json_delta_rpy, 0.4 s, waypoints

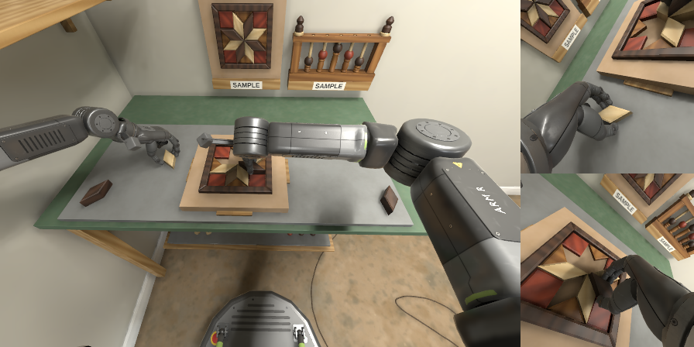R 502 35 67, 0 0 -100, 100 -4 0, 31, tips 15 22 124, 24 68 125, 6 69 125, -10 43 56, -22 41 51. L 559 319 37, 0 0 -100, -80 59 0, 37, tips 15 -20 124, 24 -72 125, 7 -72 126, -10 -40 65, -21 -38 59. Base. Head 1 47. Camera 108 3 518, 62 1 -78, 1 -100 0

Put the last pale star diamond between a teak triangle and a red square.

{"right": {"position": {"x": -0.2, "y": 0.0, "z": 3.4}, "grip": 0.39, "thumb": {"thumb_x": -0.1, "thumb_y": -3.4, "thumb_z": 0.2}, "index": {"index_x": -0.2, "index_y": 4.1, "index_z": 0.1}, "middle": {"middle_x": 0.0, "middle_y": 3.8, "middle_z": 0.1}, "ring": {"ring_x": -0.1, "ring_y": 0.2, "ring_z": -0.1}, "little": {"little_x": 0.5, "little_y": -0.5, "little_z": 0.6}}, "left": {"position": {"x": 0.0, "y": -0.5, "z": 0.3}, "rotation": {"roll": -0.4, "pitch": -0.1, "yaw": 0.3}, "grip": 0.18, "thumb": {"thumb_x": -0.1, "thumb_y": -2.6, "thumb_z": 0.0}, "index": {"index_x": -0.5, "index_y": 5.5, "index_z": 0.1}, "middle": {"middle_x": 0.0, "middle_y": 4.3, "middle_z": -0.3}, "ring": {"ring_x": 0.0, "ring_y": 0.0, "ring_z": 0.2}, "little": {"little_x": 0.5, "little_y": -0.2, "little_z": -0.6}}, "base": {"forward": -0.7, "left": -0.4, "turn_left": 0.0}}
